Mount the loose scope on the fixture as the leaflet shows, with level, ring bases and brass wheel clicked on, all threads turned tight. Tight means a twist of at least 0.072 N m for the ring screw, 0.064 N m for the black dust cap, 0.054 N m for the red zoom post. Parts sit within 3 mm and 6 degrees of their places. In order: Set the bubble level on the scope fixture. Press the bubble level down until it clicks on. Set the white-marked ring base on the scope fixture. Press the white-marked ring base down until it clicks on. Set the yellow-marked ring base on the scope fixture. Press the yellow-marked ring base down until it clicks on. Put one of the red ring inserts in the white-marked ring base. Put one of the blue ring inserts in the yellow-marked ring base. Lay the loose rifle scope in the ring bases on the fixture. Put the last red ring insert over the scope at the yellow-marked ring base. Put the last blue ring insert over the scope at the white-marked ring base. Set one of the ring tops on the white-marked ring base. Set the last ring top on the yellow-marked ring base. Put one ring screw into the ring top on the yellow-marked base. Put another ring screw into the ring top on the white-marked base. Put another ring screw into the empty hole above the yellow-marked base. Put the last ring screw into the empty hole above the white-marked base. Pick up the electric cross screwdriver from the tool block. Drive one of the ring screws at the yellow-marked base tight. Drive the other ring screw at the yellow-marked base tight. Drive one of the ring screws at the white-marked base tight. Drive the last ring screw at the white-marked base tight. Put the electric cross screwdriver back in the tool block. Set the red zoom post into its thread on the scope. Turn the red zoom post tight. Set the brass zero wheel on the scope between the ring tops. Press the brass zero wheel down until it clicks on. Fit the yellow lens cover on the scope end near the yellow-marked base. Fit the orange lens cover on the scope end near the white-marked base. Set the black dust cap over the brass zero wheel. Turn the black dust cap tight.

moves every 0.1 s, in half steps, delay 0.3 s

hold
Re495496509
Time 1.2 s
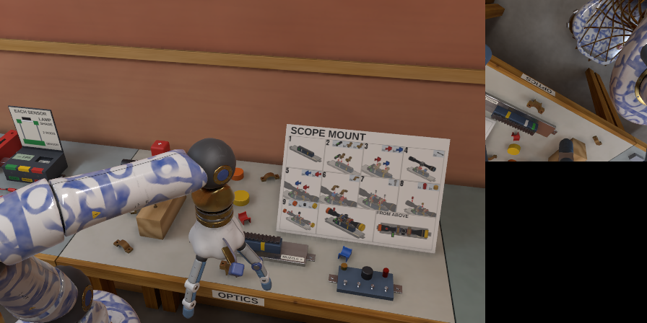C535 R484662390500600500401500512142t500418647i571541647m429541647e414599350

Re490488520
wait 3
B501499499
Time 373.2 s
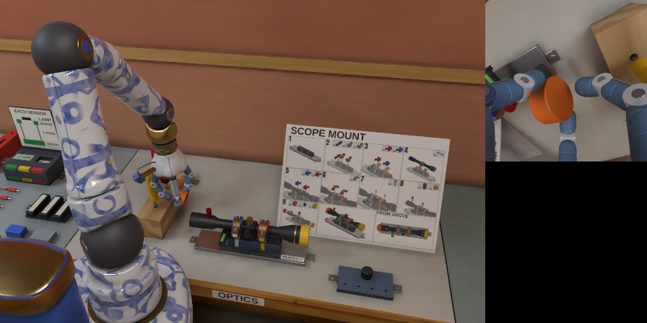C535 R450693486506600498472503596038t500469646i516509643m474517646e422571436

R503514499
R505530499
R507538500
R507538500502500501500
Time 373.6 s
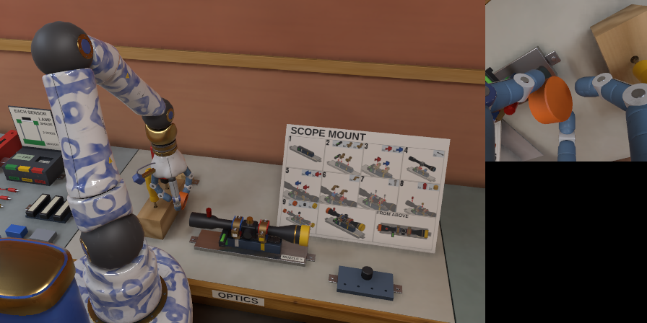C535 R450694485506600498472504596038t500469646i516509643m473517647e422572436

R507536500
R507534500
R505530499
R503526499
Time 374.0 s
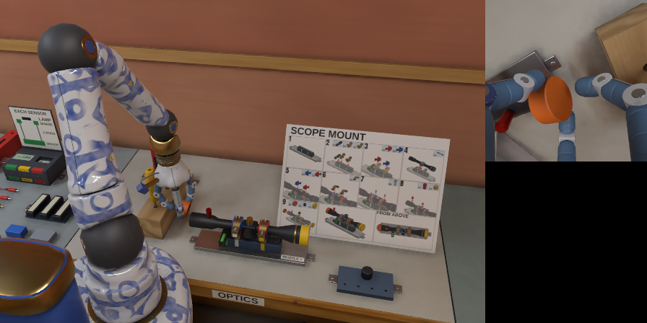C535 R452702485506600498472503596038t500469646i516509643m473517647e422575443

R502518501501502498500
R500512500500502496500
R498508499497500489500
R499508497495500481500
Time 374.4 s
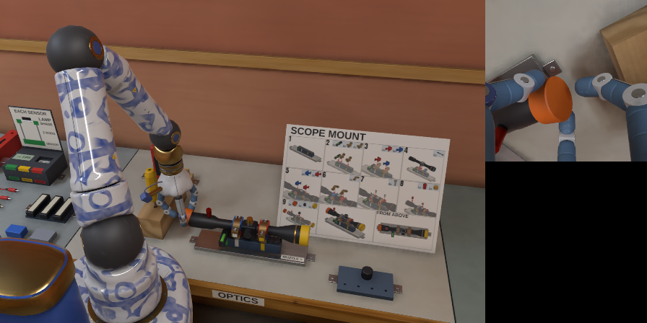C535 R453708485506600498472503596038t500469646i516509643m473517647e422578449

R500508500494500475500
R500508500494500475500
R503504499495500481500
hold
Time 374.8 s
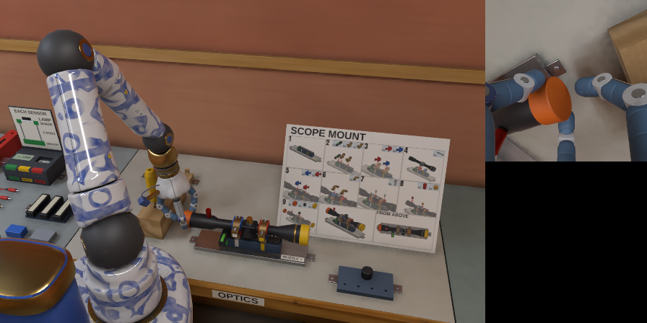C535 R453709485514599497473507596038t500469646i516509643m473516647e417580450

R505498499499500497500
R507498500
R508500498499500497500
R508500498
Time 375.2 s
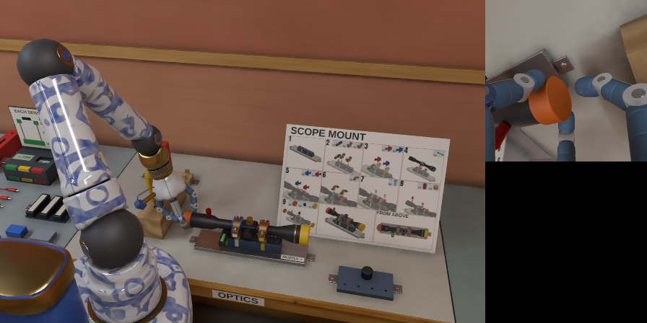C535 R454710485526596494474513596038t500469646i516509643m473516647e407584451

R508500498499500497500
R511502497
R508502498
R507500497
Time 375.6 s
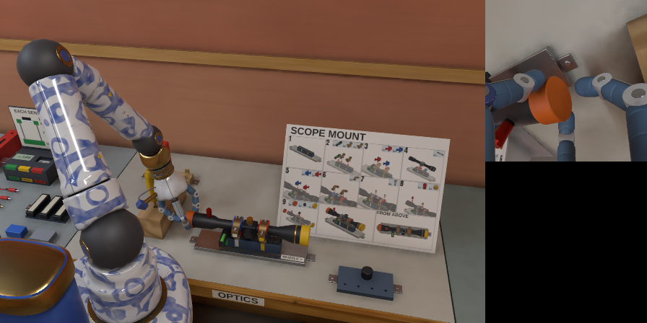C535 R455710485528596493475514596038t500469646i516509643m473516647e406584452

hold
hold
R502502501
hold
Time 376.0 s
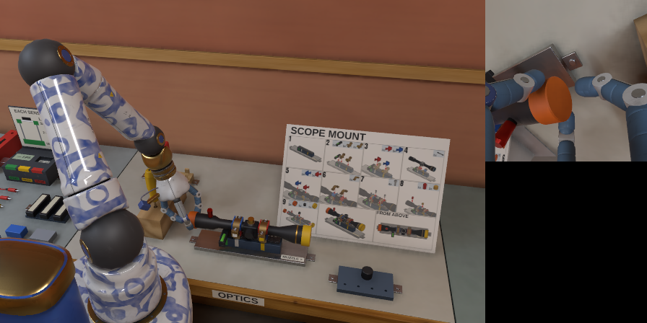C535 R457710484529596493475514596038t500469646i516509643m473516647e407585452

hold
Rt500507498m509491496
Rt500503499m503496499
Rt500499500m499500500
Rt500499500i501501500m498500500
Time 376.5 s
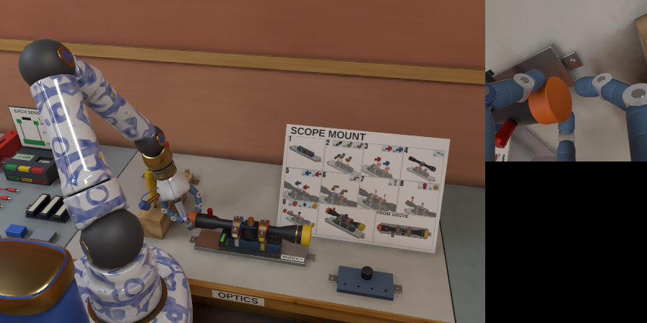C535 R457710484529596493475514596038t500469646i516509643m473516647e407585452

Rt500498500i502501500m498500500
Rt500498500i503502500m498500500
Rt500495500i507504501m495502500
Rt500492500i514508503m493503500
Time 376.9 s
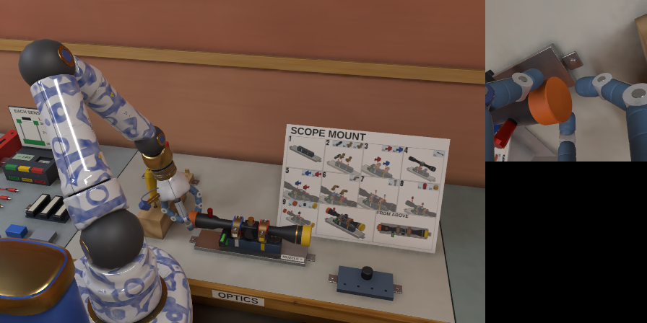C535 R457710484529596493475514596041t500467646i516509643m472518647e407585452

Rt500494500i514508503m495502500
Rt500498500
Ri506504501
R498500499
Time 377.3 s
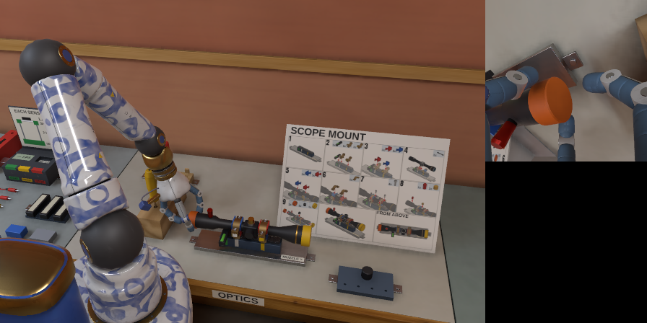C535 R457710484528596493475514596056t500460646i526515645m466520647e407585452

R497500501
R497500501e490504501
R497500501
R497500501
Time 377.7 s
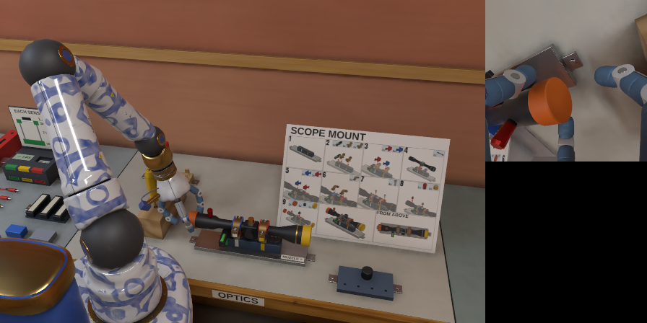C535 R457710484528596493475514596064t500460646i534520646m465520647e407585452

R497500501
hold
hold
hold
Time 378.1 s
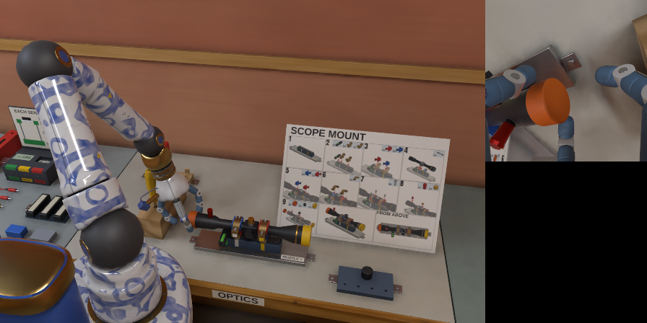C535 R456710484529596493475514596064t500460646i534520646m465520647e405585453

R502490497
R508482495
R524478491
R538480488
R540484489
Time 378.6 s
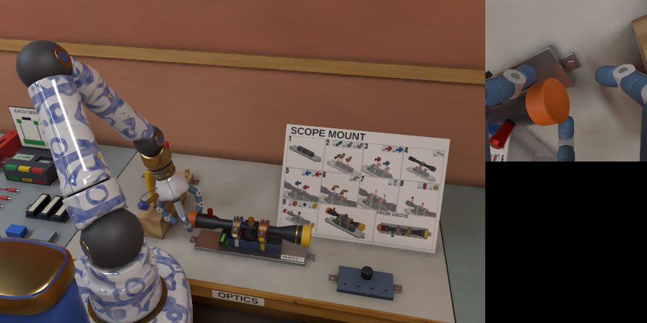C535 R456709484528596493475514596064t500460646i534520646m465520647e405585452

R534490490
R524496496
R515502498
R513504498
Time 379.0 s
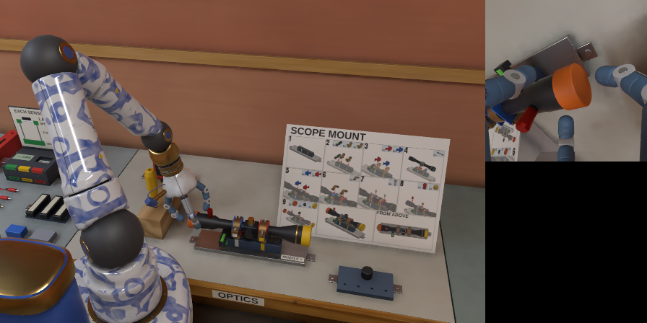C535 R463705482528596493475514596064t500460646i534520646m465520647e410582450

R511504497
R507502500
hold
Ri499499501
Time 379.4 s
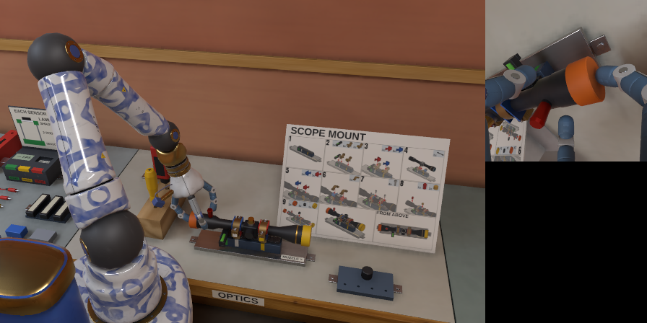C535 R466705481528596493475514596064t500460646i534520646m465520647e412582451

hold
R500498500
R492496502i497498500
R486494503
R489494503
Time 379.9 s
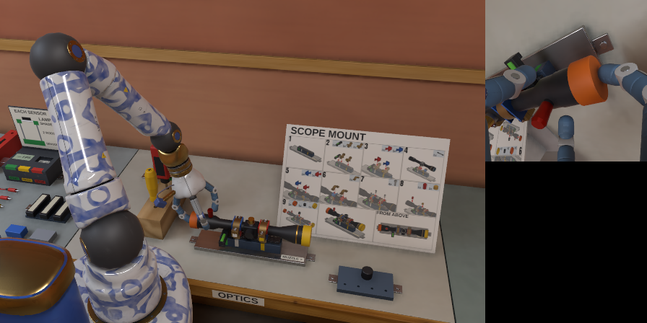C535 R467706481528596493475514596066t500460646i537521647m465520647e413582451

Ri500500499
Ri501501500
Ri501501500
R500498500t500502500i497499500m503498500
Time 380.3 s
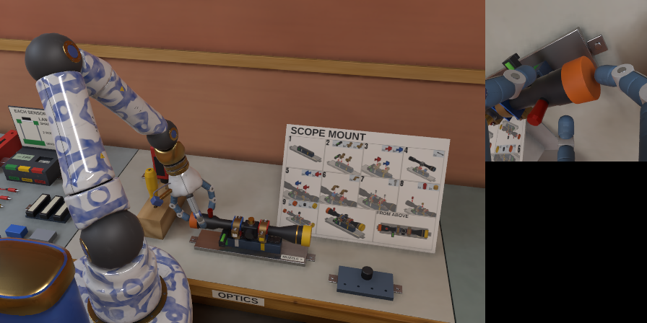C535 R465705482528596493475514596064t500460646i534519647m465520647e411581450

R500484500t500508500i492496500m508495500
R501470498t500503500i498499499m502499499
R502458497t500512497i485491495m516491495
R509452496500502500500t500502500i498499500m502499500
R541446487501506503500t500503501i498498501m503498501
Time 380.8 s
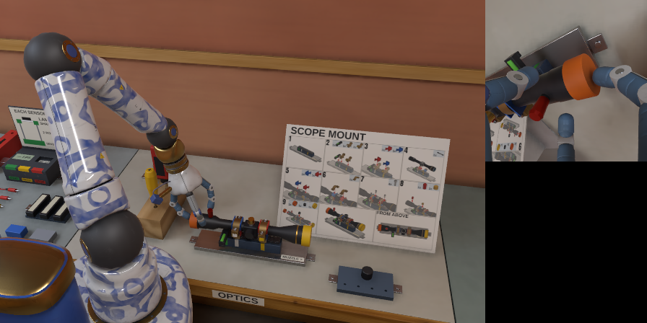C535 R465702482528596493475514596055t500464646i530518647m469518647e411581449

R576446476501506505500t500502500i498498500m503499500e546474472
R606464464501508505500t500520492i476486488m525486487
R621486459501508505500t500501500i500500501m500500501
R630498455500510507500t500507499i492496498m507496498
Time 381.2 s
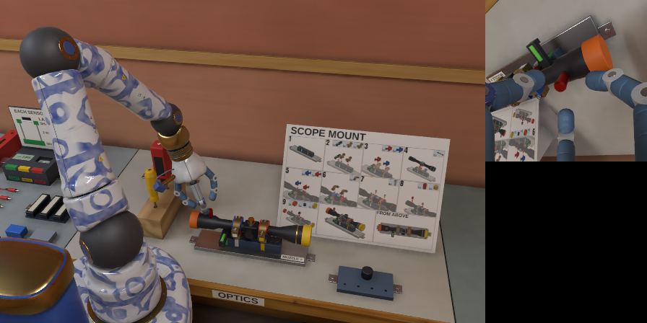C535 R468694481527596493476514596044t500469646i525515646m475515646e414576441

R633500455502512508500t500491505i513507506m486508506
R631500454505512508500i508505503m491505503
R629498454505510508500e587522530
R631498454505512508500t500497500
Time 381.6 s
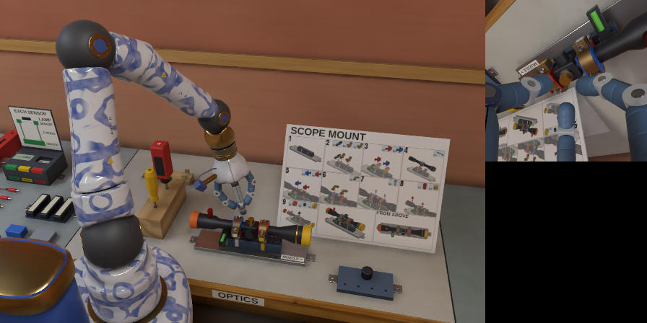C535 R496689471520598493482511598023t500478644i516509644m484509644e430573443

R631500454505512508500
R630500453505512508500
R630498453505512508500
R629500454505512508500
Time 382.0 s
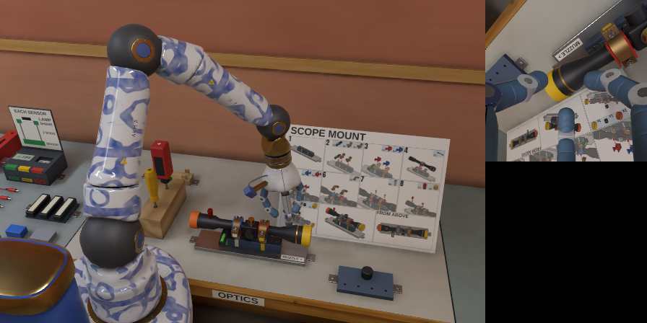C535 R523689462513599494490507599041t500471647i524514647m475514647e449578449

R629504454505510508500e607564497
R619526458506510506500e606574492
R605554463504510505500e601582484
R568586473505508503500e580578488
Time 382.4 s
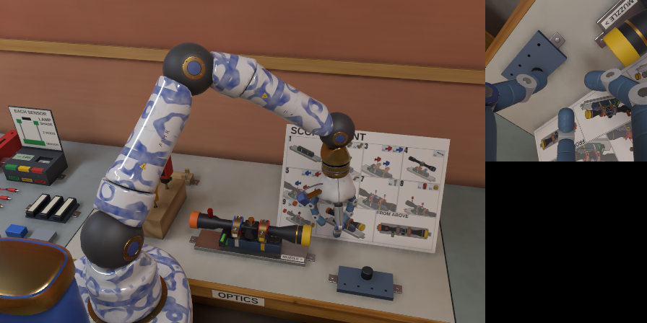C535 R547689453506600496497504600041t500471646i525514647m475515647e472587450

R533602488503506502500
R510584499503504499500
R501556503503504499500
R498526499
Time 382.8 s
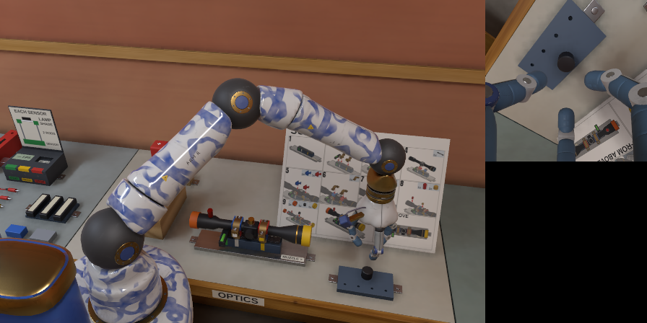C535 R569702445500600499504501600041t500471646i525514647m475515647e493605448

hold
R499500502
hold
R499502502
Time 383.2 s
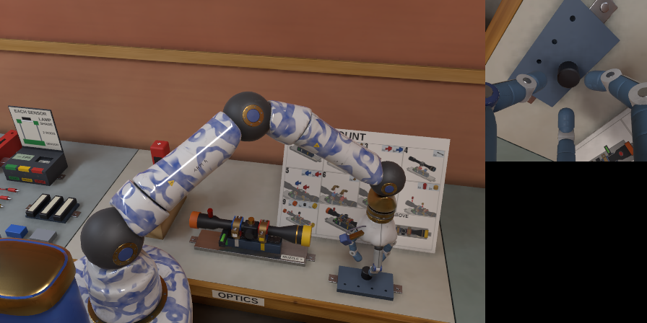C535 R569713445500600500506500600041t500471646i525514647m475515647e498612448

R499514502498498499500
R498530503
R498538503
R499536502
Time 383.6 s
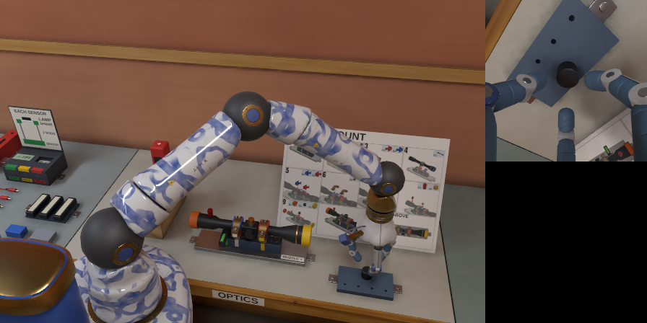C535 R569713446500600500506500600041t500471646i525514647m475515647e498612448

R500520500
hold
hold
Rt500502500i497498500m503498500
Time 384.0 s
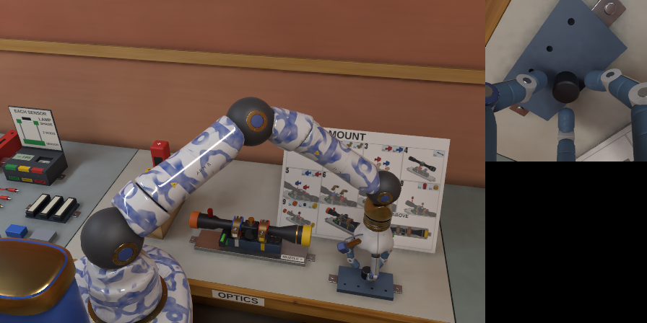C535 R569720446500600499506501600041t500471646i525514647m475515647e499615449

Rt500504500i496497500m505497500
Rt500504500i495497500
Rt500504500i495497500m505497500
Rt500504500i495497500m505497500
Rt500504500i495497500m505497500
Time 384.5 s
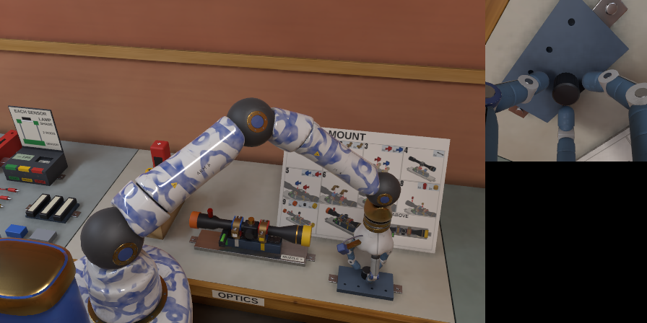C535 R569721446500600499505501600035t500473646i522513647m478513647e499615449

Rt500504500i495497500m505497500
Rt500504501i497499500m503498500
Rt500502499i496498498m504498498
Rt500506497i491495495m509495495
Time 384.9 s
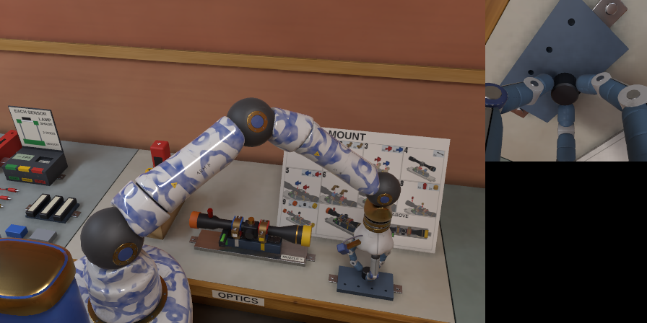C535 R569721446500600499505501600025t500478646i517510647m483510647e499615449

Rt500510495i486492492m514492492
Ri486492492m514492492
hold
Rm513493493
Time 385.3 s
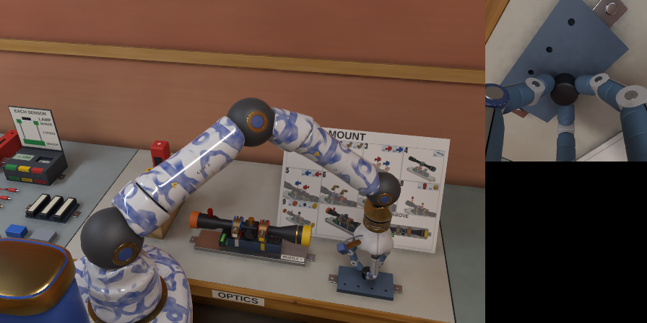C535 R569721446500600499505501600022t500479646i516509647m484509647e499615449

Rt500510495i488493493
hold
hold
hold
hold
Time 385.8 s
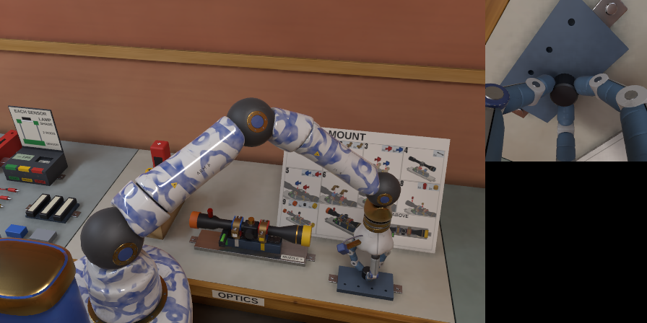C535 R569721446500600499505501600021t500479646i515509646m485508646e499615449

hold
R500484500
R500464500500498500500
R498432499500490500500
R497404501500480500500e475450492
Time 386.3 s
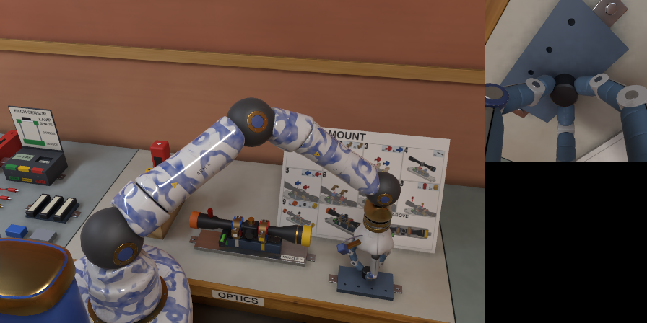C535 R569721446500600499505501600021t500480646i515509646m485509646e499615449

R492382502499472502500e469442490
R482378506499466502500e461438488
R451400519500460500500
R416430533500456500500
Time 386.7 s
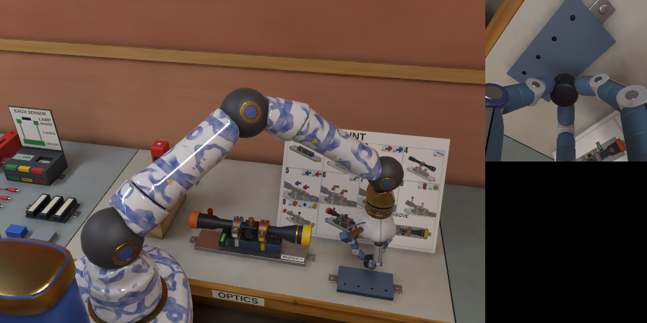C535 R569710446501600500501500600021t500480646i515509646m485509646e496608448

R393462545499454502500
R384486548499452502500
R378498550499450502500i488492494
R375500550499452502500e420454489
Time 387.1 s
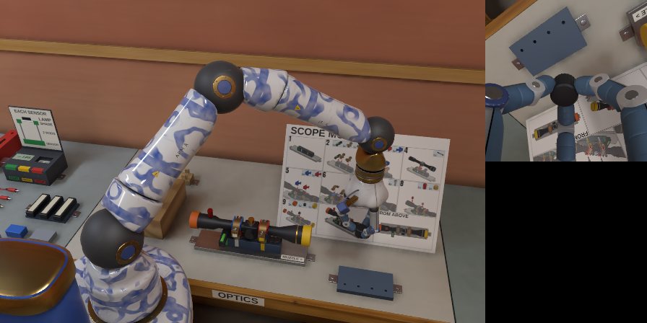C535 R559687450501600500470500595021t500480646i515509646m485509646e483593446

R378500550499454502500e426462487
R377500552499456502500
R378500550499458502500
R384502548499462502500
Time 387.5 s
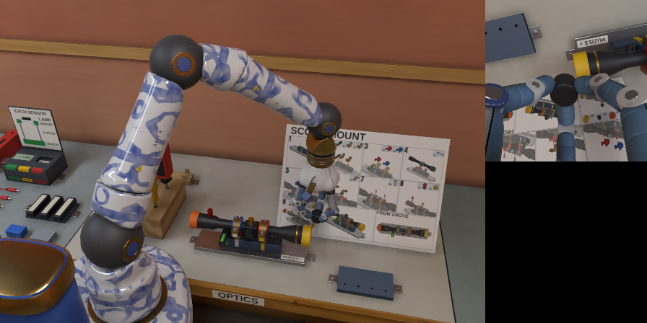C535 R534685460501600500439501579021t500480646i516508646m485509646e466580443

R405518540499470502500
R431532528499480502500
R465540516501488503500
R488536504501494503500
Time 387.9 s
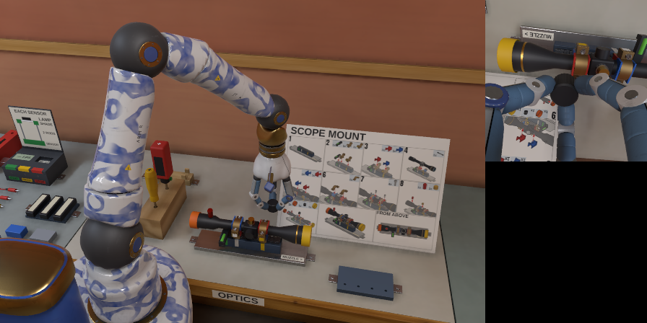C535 R511685469501600500420501560021t500480646i516508646m485509646e452573438

R500522500
R501508498
hold
R500498500500498500500
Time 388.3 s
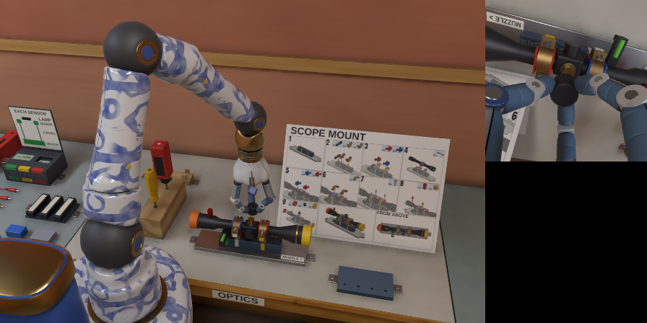C535 R499692474500600499412500548021t500480646i516508646m485509646e451574441

hold
R500502500
R497510498504500498500
R493520496507500497500
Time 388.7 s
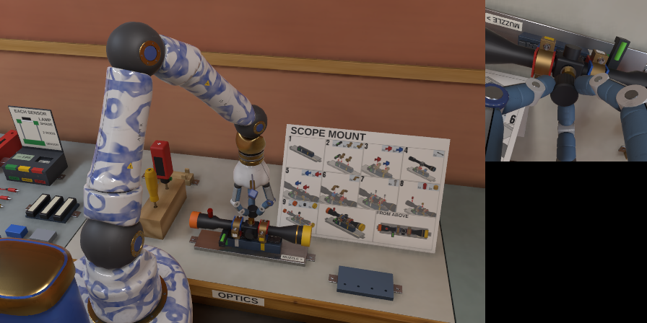C535 R499693474500600499412500547021t500480646i516508646m485509646e451574441

R495518497
R498514499
R500512500
R500512500
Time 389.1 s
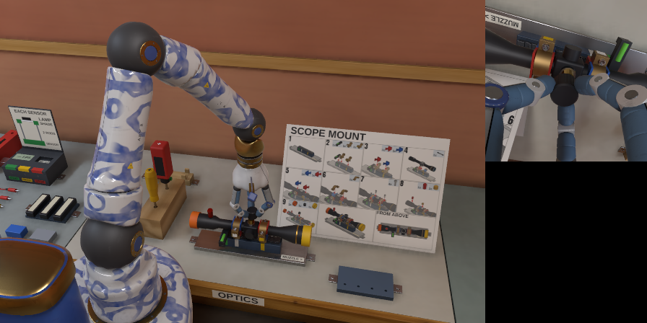C535 R498695474501600501412500547021t500480646i516508646m485509646e451574441

R500512500
R500510500
R500506500
hold
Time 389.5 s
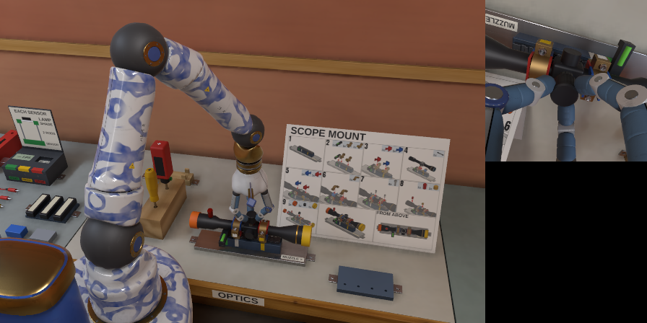C535 R498698474501600502412500547021t500480646i516508646m485509646e452575442

hold
Rm512492494
hold
hold
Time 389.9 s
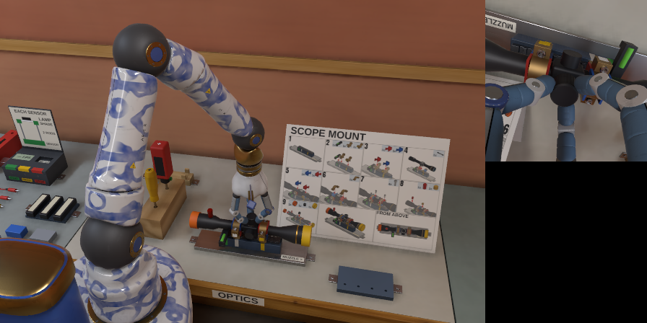C535 R498700474501600502412500547021t500480646i516508646m485509646e453576443

R499500502
hold
R497500501
R498500499
R499500497
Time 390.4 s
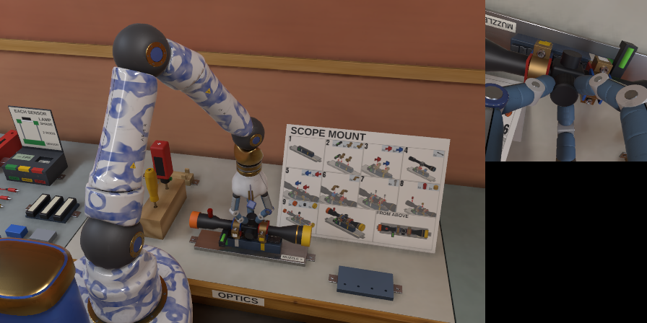C535 R498700474501600502412500547021t500479646i516508646m485508646e453576443

R501500498
hold
hold
hold
